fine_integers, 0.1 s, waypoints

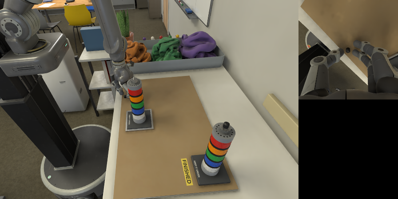R 428 -40 42, 0 0 -100, 74 -67 0, 24, tips 0 -25 176, 30 23 178, 0 22 178, -30 125 157. Base. Camera 520 -766 626, 4 75 -67, 99 -10 -5
42758,-3961,4242,28727,12670,-43,2423,0,-2507,17616,3034,2290,17845,0,2246,17837,-3034,12480,15691,0,0,0

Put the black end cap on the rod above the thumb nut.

42798,-3898,3516,28767,12593,41,2071,0,-2253,17567,3034,1993,17790,0,2072,17834,-3034,12380,15741,-113,0,0
